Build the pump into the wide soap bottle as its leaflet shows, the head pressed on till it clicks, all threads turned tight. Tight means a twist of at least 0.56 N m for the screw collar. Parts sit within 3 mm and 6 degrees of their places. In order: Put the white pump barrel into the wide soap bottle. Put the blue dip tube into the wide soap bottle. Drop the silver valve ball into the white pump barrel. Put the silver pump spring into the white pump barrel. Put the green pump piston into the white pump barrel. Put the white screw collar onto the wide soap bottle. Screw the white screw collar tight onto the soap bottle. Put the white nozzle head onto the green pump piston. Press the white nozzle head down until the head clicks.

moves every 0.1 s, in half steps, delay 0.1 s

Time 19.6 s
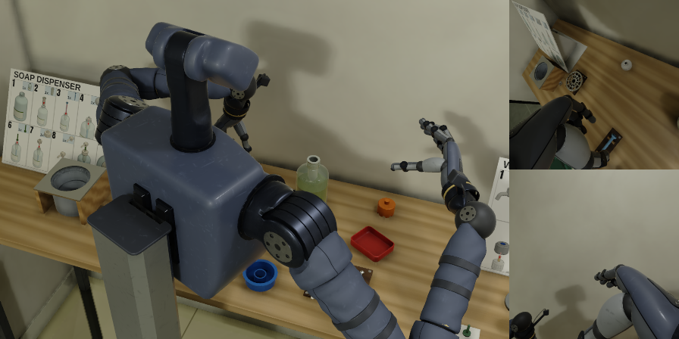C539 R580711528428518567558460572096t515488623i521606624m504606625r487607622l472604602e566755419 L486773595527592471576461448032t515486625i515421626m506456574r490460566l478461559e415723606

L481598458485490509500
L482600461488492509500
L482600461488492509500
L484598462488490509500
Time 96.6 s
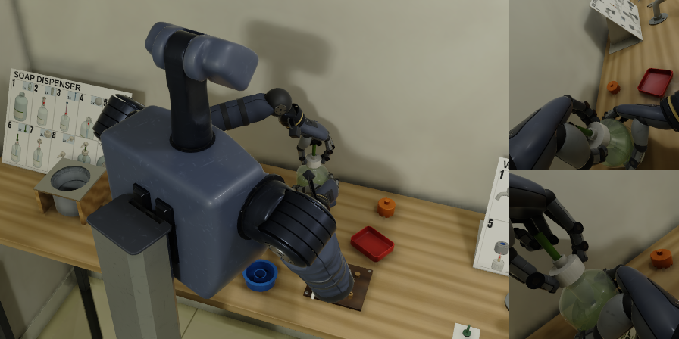C539 R538811615458542580588500547087t515497624i521603625m504596626r487598622l473593608e539770488 L539789613499600500401499487037t515480624i523428625m506427625r491460560l479460554e439751593

L502500501498600499500r499499498l500499498e539436540
L501500503500602500500
L503500499498606499500
L504500498498604499500t499483496r500499499l500499499
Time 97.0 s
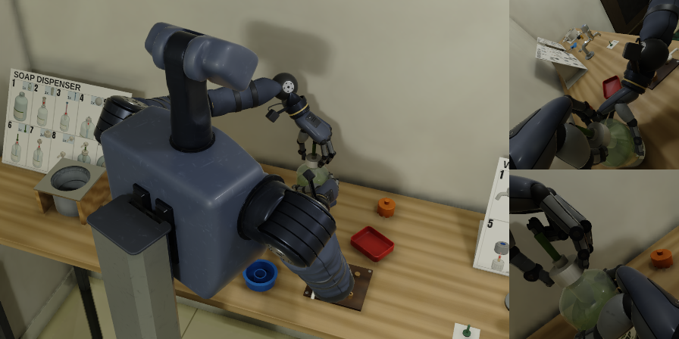C539 R538811615458542580588500547087t515497624i521603625m504596626r487598622l473593608e539770488 L539789613499600501419499558037t516480624i524429625m506428625r490459558l478459552e447740600

L502500497500600500500
L502500497500590500500
L502500497499574502500r500499499l500500499
L502498497499558502500
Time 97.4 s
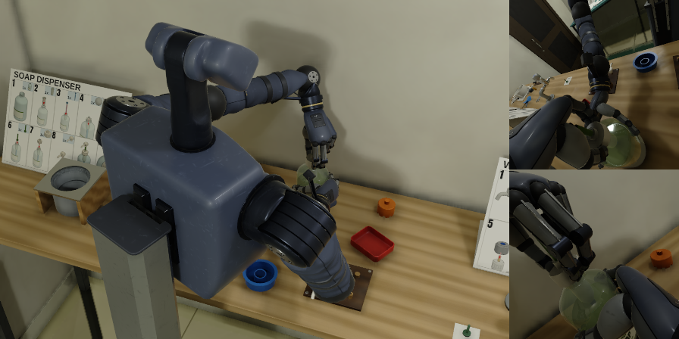C539 R538811615458542580588500547087t515497624i521603625m504596626r487598622l473593608e539770488 L539789613500600500474500597037t516480624i524429625m506428625r490459557l478458551e470731596

L502498497500534500500
hold
hold
hold
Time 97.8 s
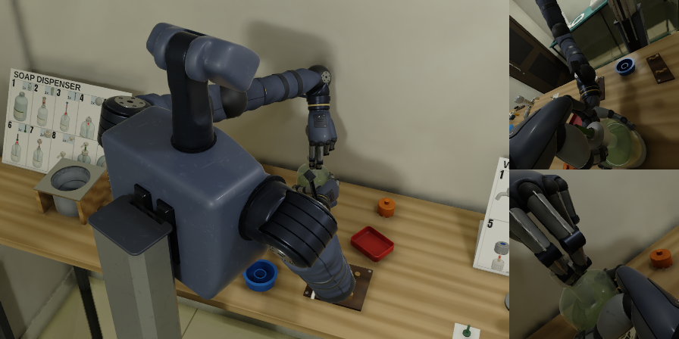C539 R538811615457542580588500547087t515497624i521603625m504596626r487598622l473593608e539770488 L539789613500600500494500600037t516480624i524429625m506427625r490458556l478458551e483724591

L502498497500496500500t498488498i500505499m500505499r500499500
L503498495500490500500t499497500i500501500m500501500r500499500
L502498497500468500500t500501500i500499500m500499500r500501500
L501500498500444500500t501502500i499497500m500498500r500501500e417540536
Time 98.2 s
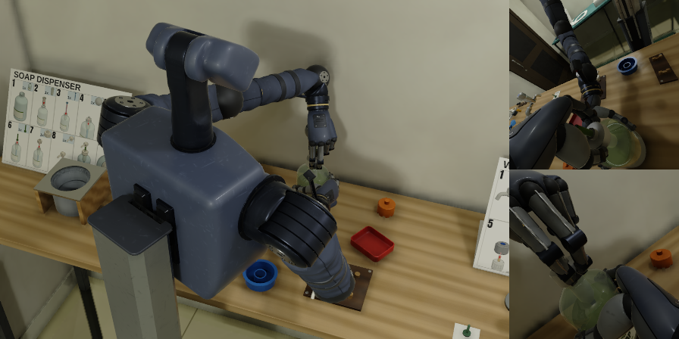C539 R538811614457542580588500547087t515497624i521603625m504596626r487598622l473594608e539770488 L539789613500600501488499599039t515481625i524428625m507427625r490457556l478458551e480725592

L500500500498422499500t501502500i500496500m500496500
L498500499498406499500t501503500i500495500m500495500
L498498499498396499500t500504500i500495500m500495500r500502503l500501501
L500498500500394500500i500496500r500501506l501502505e389534512
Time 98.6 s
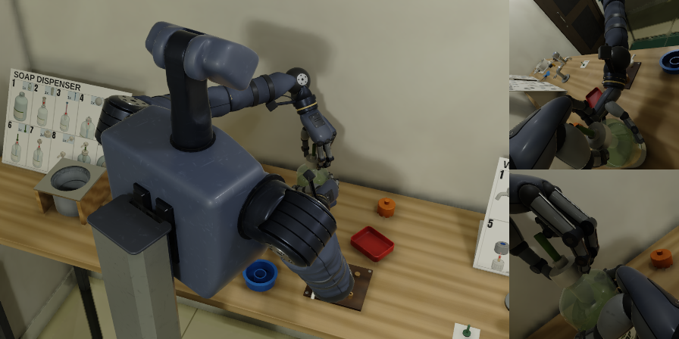C539 R538811615457542580588500547087t515497624i521603625m504596626r487598622l473594608e539770488 L539789613499600501433499574047t516485625i524423625m507422625r490458556l478458551e459735598

L500500500500396500500r500501505l501502504
L499500497499400497500l501501506e436550477
L501498498499402497500t499500500r500500502e465576450
L500500500500398500500r500500502l500500504e488570448
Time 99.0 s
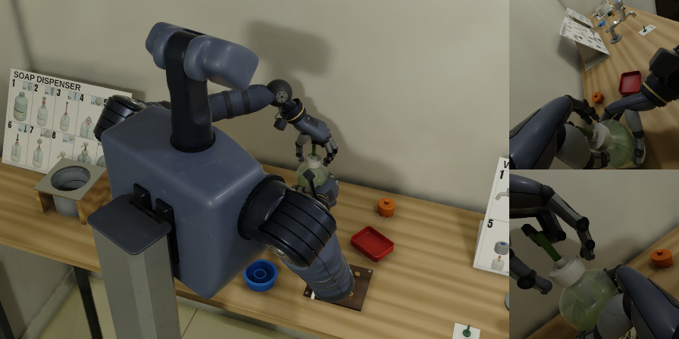C539 R538811615457542580588500547087t515497624i521603625m504596626r487598622l473594608e539770488 L539788613500600500400500508052t516487624i524420625m507420625r490460562l479461557e440744598

L501502503502394501500r500500502l500500502
L501500503502394501500r500500502
L501500503502392501500r500500502
L500500500502392501500
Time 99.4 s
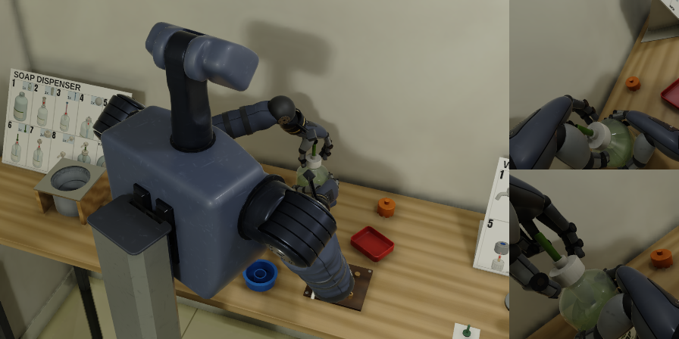C539 R538811615458542580588500547087t515497624i521603625m504596626r487598622l473594608e539770488 L539788613500600499424500435052t515487624i524420625m507420625r490460565l479461559e441756588

L501500498502402501500
L500500500501416503500e569506468
L500500500501444503500
L498500499501476503500
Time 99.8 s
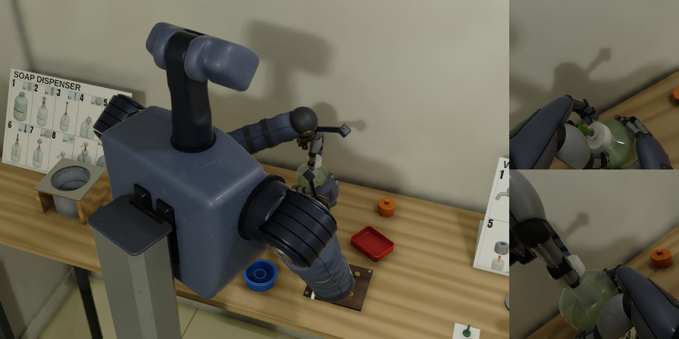C539 R538811615457542580588500547087t515497624i521603625m504596626r487598622l473594608e539770488 L539788613501600500481500402052t515487624i524420625m507420625r490460565l479461559e454761579

L497502501501494503500
hold
Lt500499500i500501500
L501500498500504500500t500491500i500509500m500509500
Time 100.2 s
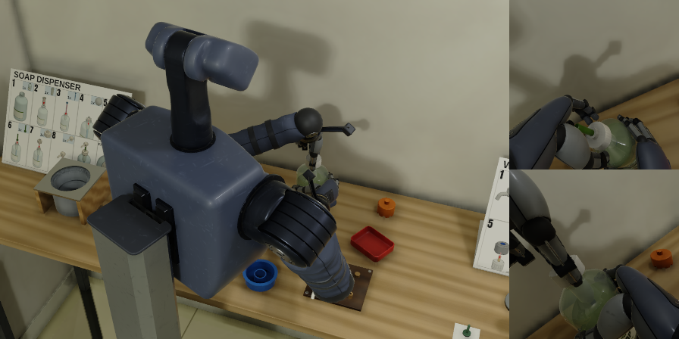C539 R538811615458542580588500547087t515497624i521603625m504596626r487598622l473594608e539770488 L539788613500600500486500401052t515487624i524420625m507420625r490460565l479461559e457760578

L501500498500506500500t500488500i500512500m500512500
L498500499500508500500t500492500i500507500m500508500e492496509
L498500499500510500500t500496499i499500500m500500499
L500500500500522500500t501489497i499503499m500503498r500500498l500500498
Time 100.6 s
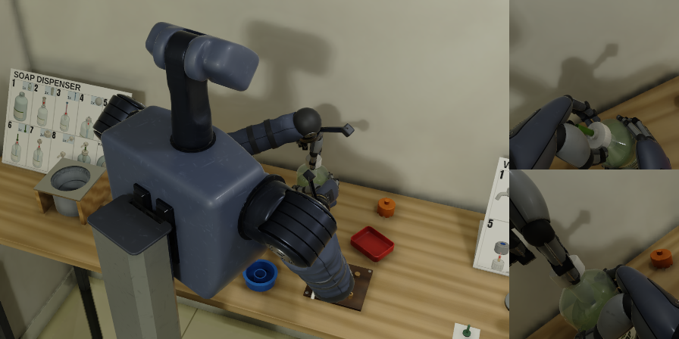C539 R538811615457542580588500547087t515497624i521603625m504596626r487598622l473594608e539770488 L539788613500600500482500402039t515481625i524427626m507427626r490460565l479461559e456760579

L500500500500542500500t500484496i499506498m500506497r500500497l501500497
L500500500500566500500
L500500500500586500500t500484497i499509499m500509498r500500497l501499497
L500500500500596500500r500500497
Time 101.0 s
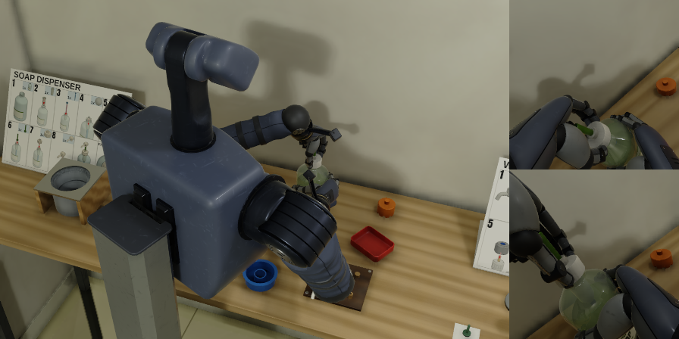C539 R538811615457542580588500547087t515497624i521603625m504596626r487598622l473594608e539770488 L539789613500600500446500416037t515479624i524427625m506426624r490460563l479460557e449759583

L500500500498598499500l500500498
L501500498498598499500r500500497l500500498
L501500498498598499500
L500500500498590499500t500483496r500499498l500499498
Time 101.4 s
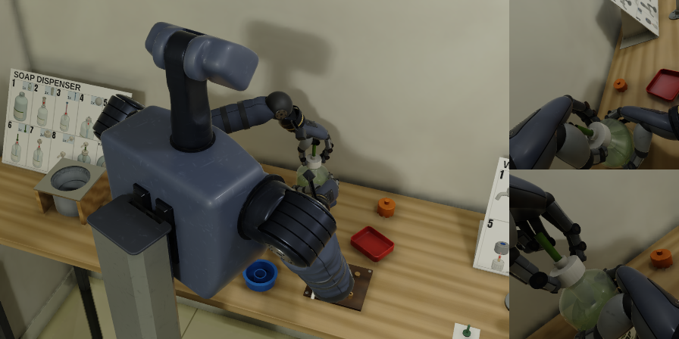C539 R538811615458542580588500547087t515497624i521603625m504596626r487598622l473594608e539770488 L539789613499600500404499473037t515480624i523428625m506427625r491460559l479460554e439752591

L500500500498576499500
L501498498499550497500
L501498498499522497500m500507498r499499499l500499498
L501500498500506500500
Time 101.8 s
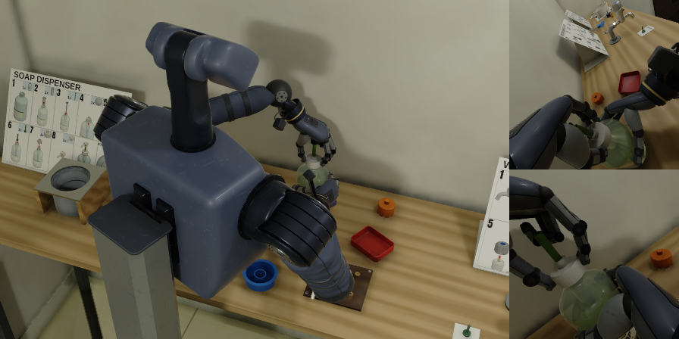C539 R538811615458542580588500547087t515497624i521603625m504596626r487598622l473594608e539770488 L539789613500600500402500520037t515480624i523428625m506428625r491459558l479459552e441746596

hold
Lr500499499
Rt503550494i500477504m500484499r500495500 L501500498500510500500t501469491i499513496m500513496r500499500l500500501
Rt503554492i500475504m500483498r501494500 L501500498500524500500t504455481i498521493m499520492
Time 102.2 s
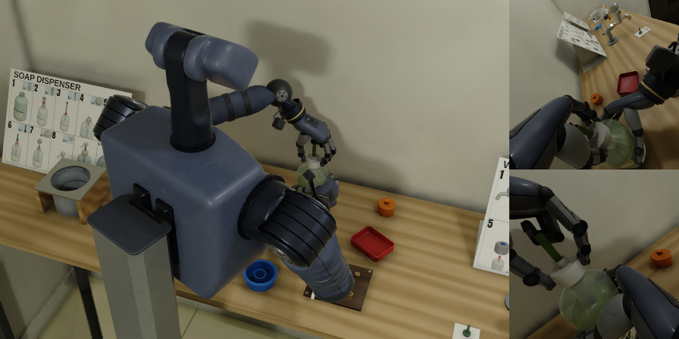C539 R538811615458542580588500547087t515497624i521603625m504596626r487598622l473594608e539770488 L539789613500600500402500522037t515480624i523429625m506428625r490458556l478458551e441746596

Ri500475504 L503500499500532500500t504454481i498521493m499521492r500499500
Rt503554491m500482498r500493501 L503500499500534500500t505453479i497522493m499522491
L501500498500536500500r500499499l500500499
Ri500475504l500501500 L501500498500538500500
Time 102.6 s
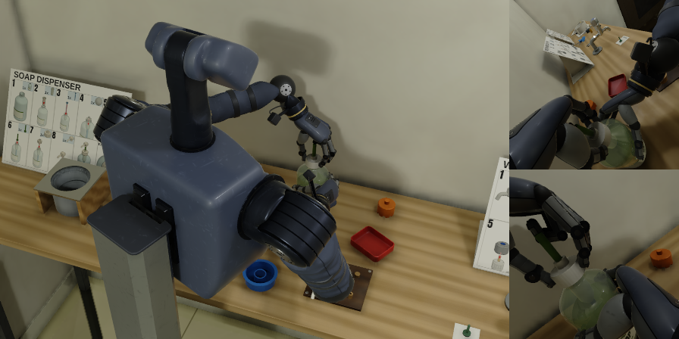C539 R538811615458542580588500547086t515498624i521602625m504596625r488598622l473594607e539770488 L539789613500600500410500543035t517479624i524429625m505429625r490457557l478458552e445745597

L502500497500538500500t501454480i498523493m501521492
Rl500499500 L500500496500536500500
L500500496500536500500t497454479
Rl500501500 L500500496499538502500
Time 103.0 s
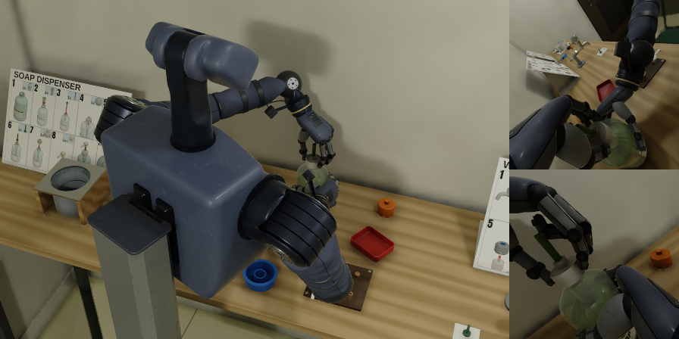C539 R538811615458542581589500546086t515498624i521602625m504596625r487598622l473593607e538770488 L539789613500600501424500565034t522479624i523429625m505430625r490457556l478458551e452742597

L499500494499530502500t493454479m501519492
L499500494500516500500
Lt490454479
hold
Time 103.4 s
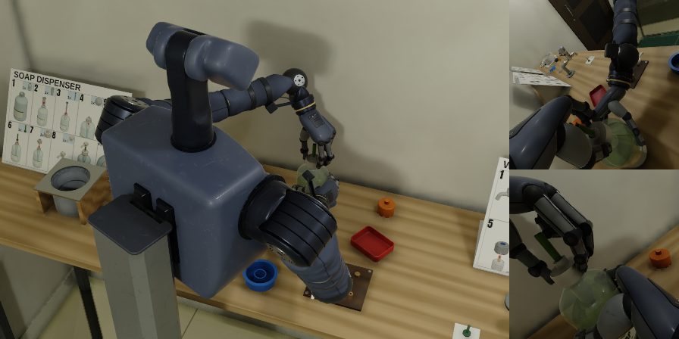C539 R538811614459542581589500545086t515498624i521603625m504596625r487598622l473595607e538771488 L539789613500600500434500575034t524478624i523429625m505431625r490457556l478458551e457739597

Rl500499501 Lt489454479
L499500494499512502500
Rt502554491l500497501 L498500496499526502500t488454479
Rl500502499 L498500496500526500500
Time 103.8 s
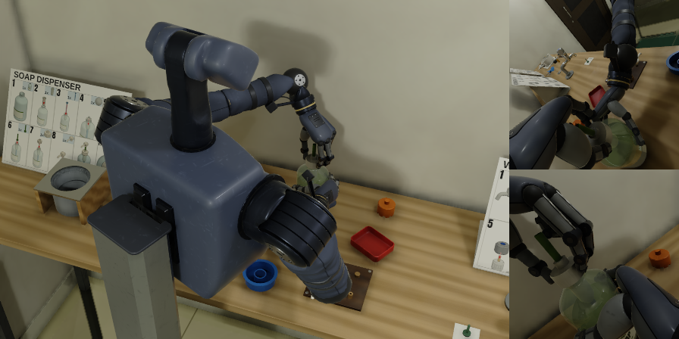C539 R538811614459542581589500545086t515498624i520603625m504596625r487598622l473593608e538771488 L539789613500600500437500578034t524478624i523429625m505431625r490457556l478458551e458739597

hold
hold
hold
Rt501552493i501476504m500483499r501494501 Lt489455480i498522493
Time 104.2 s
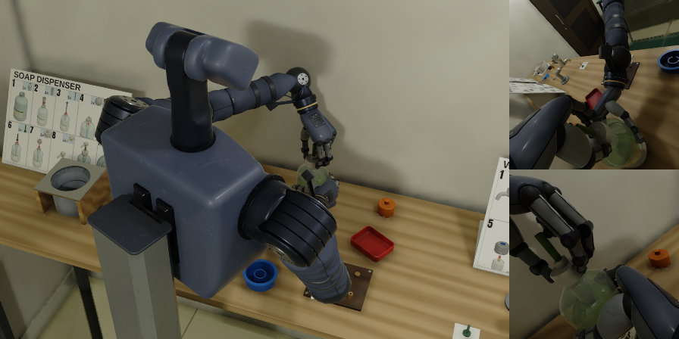C539 R538811614460542581590499545086t515498624i520603625m504596625r487598622l473593608e537771488 L539789613500600500443500582033t524478624i523429625m505431625r490457556l478458551e461738597

Rt500526500i500489503m500492500r500497500l500501500 L499498494t495478494i500511497m501509497
R499498502t500499500i500501500m500501500r500501500 Lt500501500i501500500m500500501
R499496502t500498500i500501500m500502500r500502500l500501499 L498496496t499501500i500498500m500498500
Rt501498500i500501500m500503500r500503500l500502499 Lt498502500i500497500m500497500
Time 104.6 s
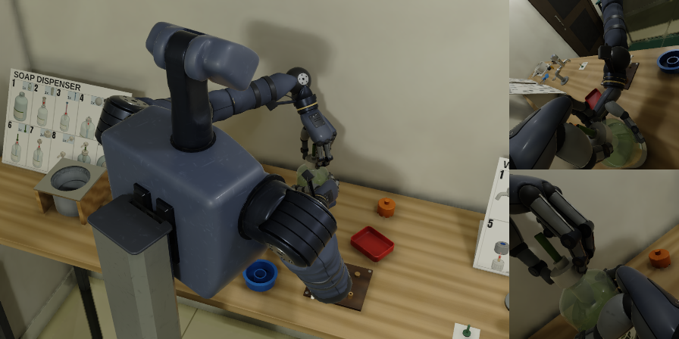C539 R538811615459542581589500545092t514495624i520606624m504597626r487599622l473594607e538771488 L539789613500600500444500583036t526480624i523429625m505430625r490457556l478458551e461738597

R500496500t501498500i500501500m500504500r500504500l500503499 L498496499t498502499i500496500m500496499
R499496497t501493499i501504497m500508500r500508499l499510495 L499494497t496508500i500491500m500491500r500502502l501501502
R504494486t501485494i502513491m500515495r500515495l500514492 L498484499t492507500i500494500m501493500r500502504l500501503
R512490472t500482491i502517488m500515493r500512494l499516489 L498472499t490506500r500502507l501502506
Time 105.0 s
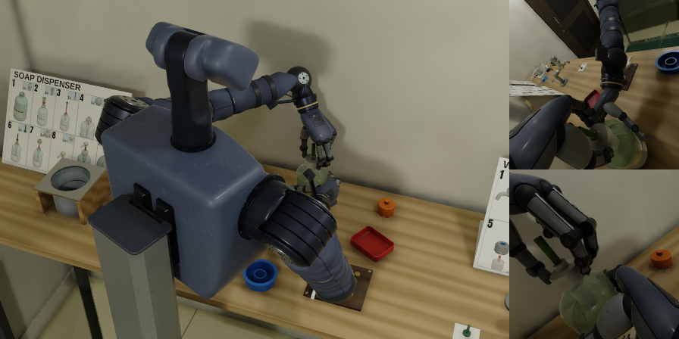C539 R538810614457542580588500547096t515487623i520610622m504604625r487606621l473600604e540770488 L539788613500600500445500583050t523487624i523421625m505423625r490458557l478459552e461737597

R526484455t500489493i501515488r500509495 L500448500t494500500m501498500l500501504
R533476443t500498498i500501499 L500430496t498498500r500500502l500500503e491474518
R539472437497502501500i500493505 L500442474500492500500r500500502l500500502
R545474434496508500500t500502501e561488439 L499474448499482502500r500500502
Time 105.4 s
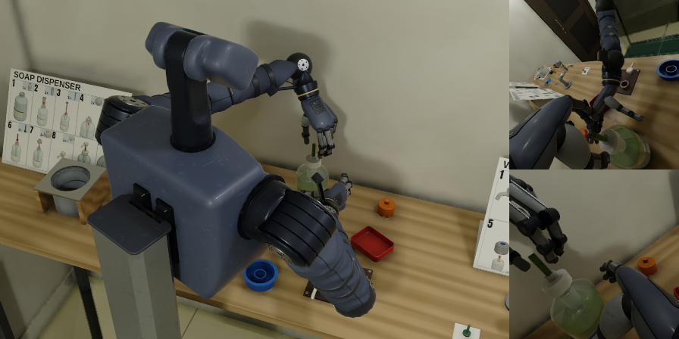C539 R544806604458543580589500546096t515475616i521623613m504617619r487617615l472612597e549770478 L539776612500600501444500583053t515488624i523420625m506420625r490459563l478460557e460734599

R558484432491516499500t500501500e550486442 L497510425499472502500t500499500
R570494433485524498500e538488446 L498538412500468500500r500500502l501500501
R577498432483530497500e530488451 L497550406498468499500
R580498432483532497500e527488456 L498550407498466499500
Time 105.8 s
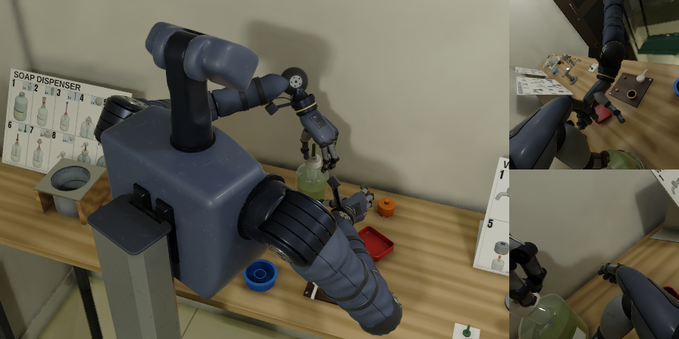C539 R558803589470550581594503533096t515476617i521617617m504617619r487618615l472613596e560768465 L539780595499600501428499570052t515487624i523420625m506420625r490459565l479460559e450741598

R581498433483532497500e522488460 L500550408498466499500l500501501
R580498434483530497500e520488463 L498550407500468500500
R580498434483530497500e518488467 L498548407500466500500
R579498433483530497500e518488471 L499550406500466500500
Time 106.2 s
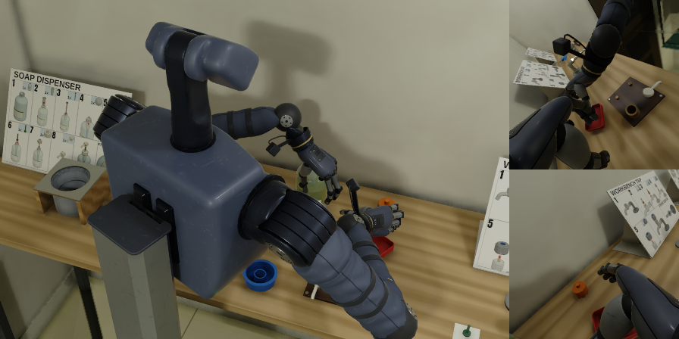C539 R576803575490561579599503510096t516477617i521617617m504617619r487618615l472613596e565765456 L539790575499600500413499550052t515487624i523420625m506420625r490459566l479461560e442751592

R576498439483530497500e515488476 L499550406500468500500
R566498447485526498500e512490484 L498550407500468500500
R547498461489518498500e509492489 L498550407501466498500e493558428
R528498477494512499500 L500548408501466498500e495558417
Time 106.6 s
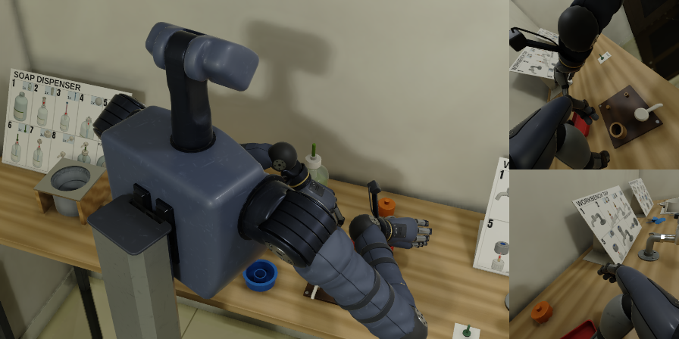C539 R592803562507569572599501489096t516477617i521617617m504617619r487618615l472613596e569762450 L539801555500600500404500527052t515487624i523420625m506420625r490459566l479461560e439762582

R514498490497506498500 L499544415500470500500e497550418
R504500498 L499538426500474500500
L499528448500480500500
L500518469500488500500
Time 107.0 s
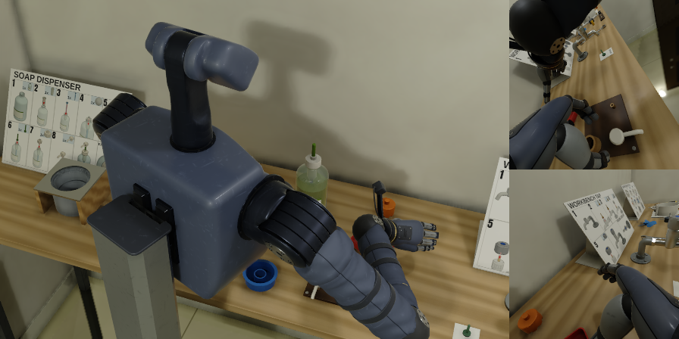C539 R595803559510571570599500486096t516477617i521617617m504617619r487618615l472613596e569762450 L538810537500600499400500506052t515487624i523420625m506420625r490459566l479461560e439773564

L499510486
hold
hold
hold
L499514502t500496500i500501500m500501500
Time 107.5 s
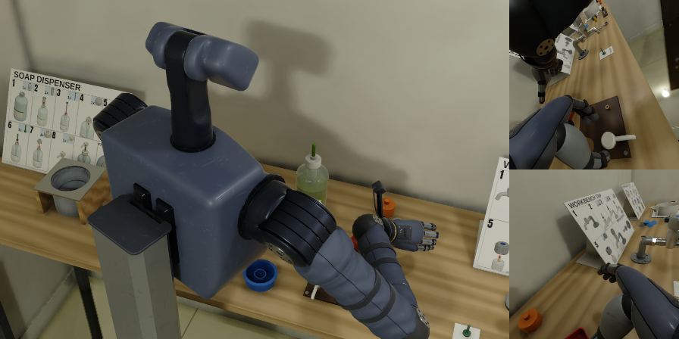C539 R594803560510571570599500486096t516477617i521617617m504617619r487618615l472613596e569762450 L538812535500600500400500502052t515487624i523420625m506420625r490459566l479461560e438775560

L499530502t500488499i500506500m500505500r500500498l500499498
L499542502t500495500i500502500m500502500r500501500l501500500
L499546502t500502500
L500538500r500500501l500500501
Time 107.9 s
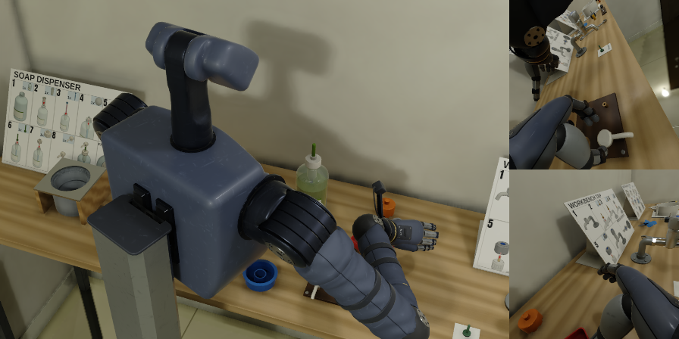C539 R594803560510571570599500486096t516477617i521617617m504617619r487618615l472613596e569762450 L538818535500600500400500502041t515479624i523424625m506423625r490460565l479461559e438775559

L500524500501498498500
L500510500
L500504500500500500500
L500500500
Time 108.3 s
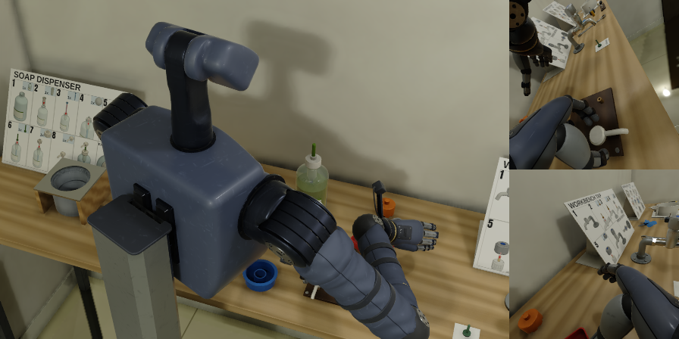C539 R594803560510571570599500486096t516477617i521617617m504617619r487618615l472613596e569762450 L538823535500600500400500501047t515484624i523422625m506422625r490460566l478461560e437776557

hold
Lt500496500i500504500m500504500
Lt500495500i501505500
Lt500495500m500504500
Lt500496500i500505500m500504500
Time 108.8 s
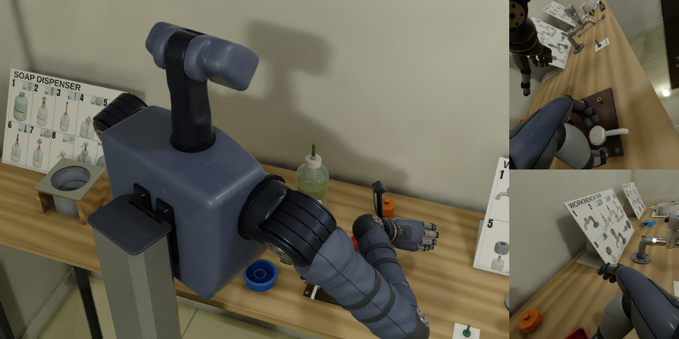C539 R594803560510571570599500486096t516477617i521617617m504617619r487618615l472613596e569762450 L538823535500600500400500502042t515482624i523425625m506425625r490460566l478461560e437776557

Lt500497500i500505500m500504500
Lt500497500i500505500m500504500
Lt500497500i500505500m500504500
Lt500496500i500505500m500504500
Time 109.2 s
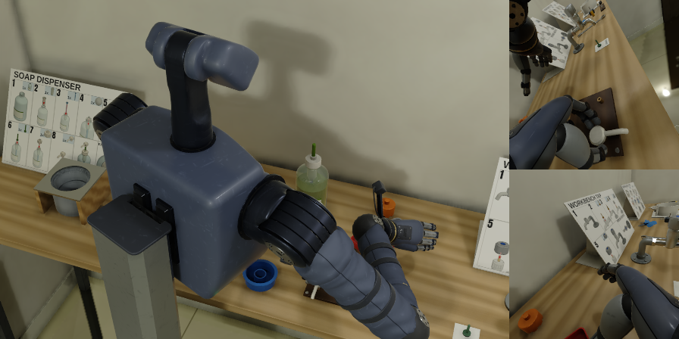C539 R594803560510571570599500486096t516477617i521617617m504617619r487618615l472613596e569762450 L538823535500600500400500502032t515478624i524431625m506430625r490460566l478461560e437776557

Li500505500m500504500
Lt500501500i499500500m500504500
Lt500497500i499502500m500501500
Lt500491498i499504499m500502499r500500498l501500498
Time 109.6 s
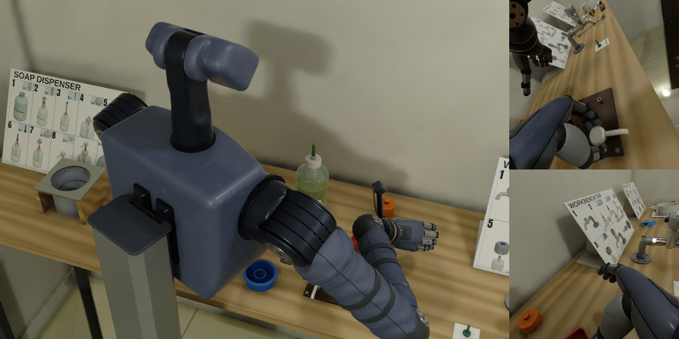C539 R595803560510571570599500486096t516477617i521617617m504617619r487618615l472613596e569762450 L538823535500600500400500502028t515476624i524434626m506433625r490460566l478461560e437776557

Lt501488497i500506498m500503498r500500497
Lt500491498i500505499r500500497l501500497
Lt501491499i499506499m500505499r500500497
Lt501491498r500500497l501500498
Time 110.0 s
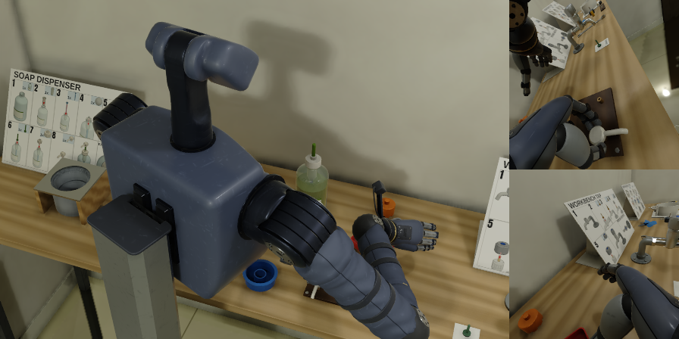C539 R594803560510571570599500486096t516477617i521617617m504617619r487618615l472613596e569762450 L538823535500600500400500502026t515475624i524434625m506433625r490460563l479461557e437776557

Lt501490498r500500497l500500498
hold
Li499507498r500500497l500500498
L500498500t501489498m500505498l500499498
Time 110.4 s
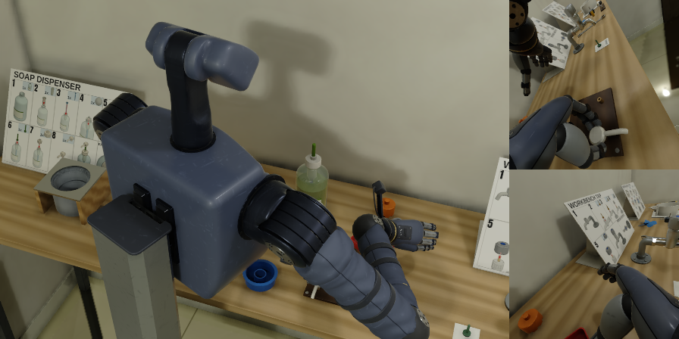C539 R594803560510571570599500486096t516477617i521617617m504617619r487618615l472613596e569762450 L538823535500600500400500502026t515475624i524435626m506434625r490460560l479461555e437776557

L500486500r500499497l500499498
L500470500l500499498
L500454500t501488497
L499442506r499499499l500499499
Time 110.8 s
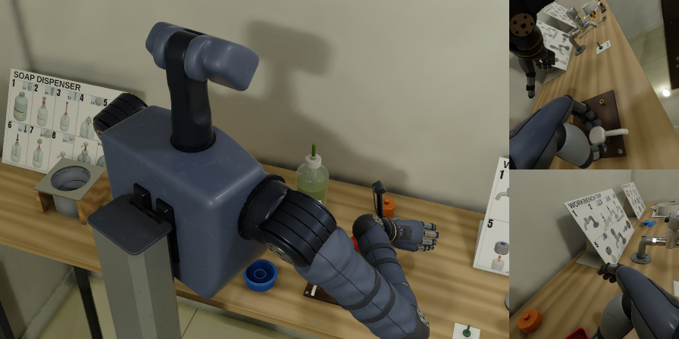C539 R595803560510571570599500486096t516477617i521617617m504617619r487618615l472613596e569762450 L538819535500600500400500502026t515475625i524435626m506434625r491459557l479459552e437776558

L500436531500502500500t501487497
L501436559500504500500
L500440580500504500500t501487497i499507498m500506498r500498499
L499446589499506502500
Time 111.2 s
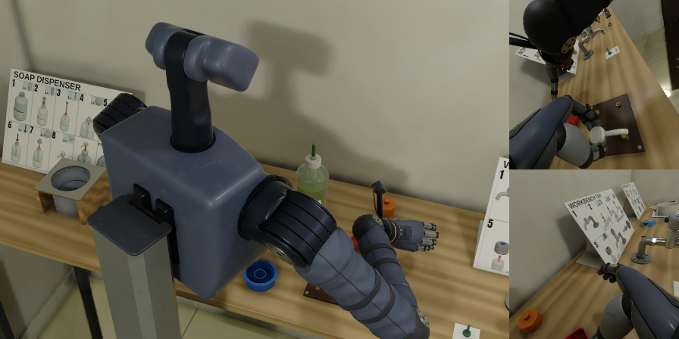C539 R595803559510571570599500486096t516477617i521617617m504617619r487618615l472613596e569762450 L538805543501600500400501504025t515475624i524435626m506434625r490458556l478459551e438773564

L500448592499506502500
L501446590500506500500
L501446590500506500500
L500446592500506500500
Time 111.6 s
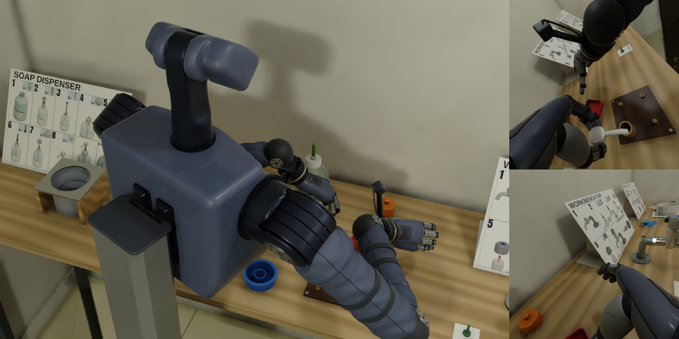C539 R594803560510571570599500486096t516477617i521617617m504617619r487618615l472613596e569762450 L538794563500600500400500508025t515475624i524435626m507434625r490457556l478459551e438765577

L502446593500506500500
L502446593500506500500
L500448592500504500500
L501448590500504500500
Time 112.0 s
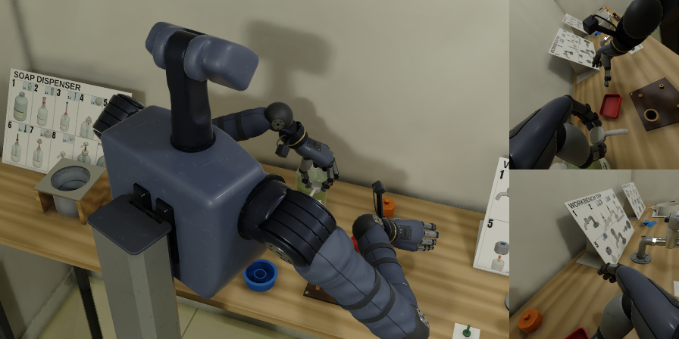C539 R594803560510571570599500486096t516477617i521617617m504617619r487618615l472613596e569762450 L539782583500600500401500512025t515475624i524435626m507434625r490457556l478459551e438756588

L501446590500506500500
L501446590500506500500
L500452584500504500500
L500458573502504501500
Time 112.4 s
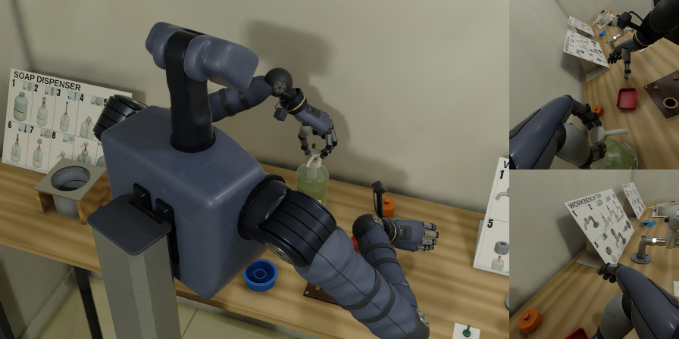C539 R594803560510571570599500486096t516477617i521617617m504617619r487618615l472613596e569762450 L539771603500600500401500516025t515475624i524435626m507434625r490457556l478459551e441747595

L499470551502504501500
L500480531
L499490513
hold
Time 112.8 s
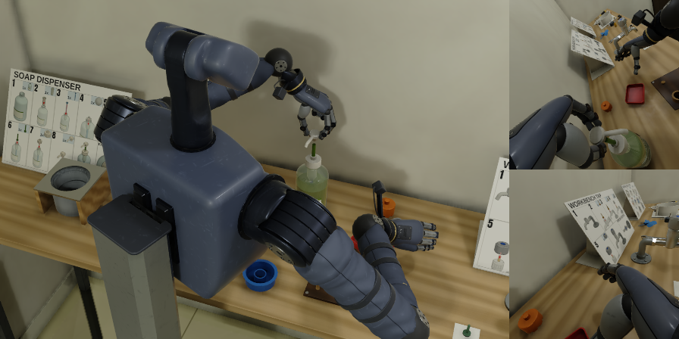C539 R594803560510571570599500486096t516477617i521617617m504617619r487618615l472613596e569762450 L539765613500600500402500518025t515475624i524435626m507434625r490457556l478459551e444741599

hold
hold
L502512501
L502522501
L500524500
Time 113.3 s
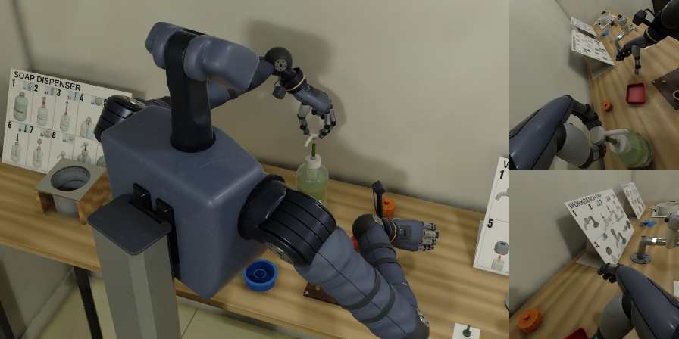C539 R594803560510571570599500486096t516477617i521617617m504617619r487618615l472613596e569762450 L539766613500600500402500518025t515475624i524435626m507434625r490457556l478459551e444741599

L500520500
L501518498
L501516498
L498514499
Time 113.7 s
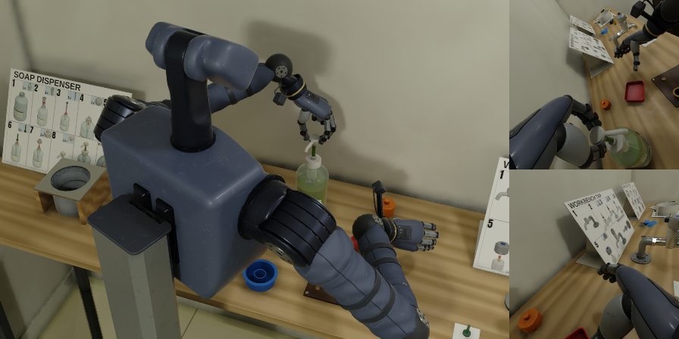C539 R594803560510571570599500486096t516477617i521617617m504617619r487618615l472613596e569762450 L539770613500600500402500518025t515475624i524435626m507434625r490457556l478459551e443743598

L498514499
L499512502
hold
hold
